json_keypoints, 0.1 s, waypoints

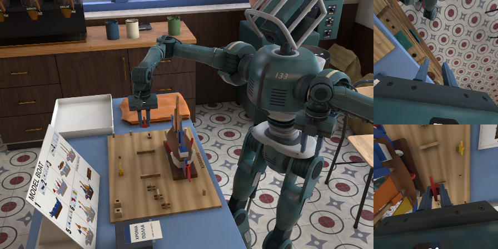R 466 -322 1058, 1 1 -100, 87 -49 0, 18. L 270 299 1153, -1 0 -100, -27 96 0, 32. Base. Camera 1184 785 1809, -56 -66 -50, -76 65 -1
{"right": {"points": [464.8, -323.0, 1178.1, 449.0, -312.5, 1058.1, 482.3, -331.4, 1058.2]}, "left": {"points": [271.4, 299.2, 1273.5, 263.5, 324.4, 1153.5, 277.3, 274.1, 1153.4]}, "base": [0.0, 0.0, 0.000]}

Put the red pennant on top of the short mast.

{"right": {"points": [417.4, -255.4, 1238.1, 409.3, -249.7, 1118.1, 426.9, -259.5, 1118.2]}, "left": {"points": [272.0, 299.5, 1273.5, 264.1, 324.8, 1153.5, 278.0, 274.4, 1153.4]}, "base": [0.0, 0.0, 0.001]}
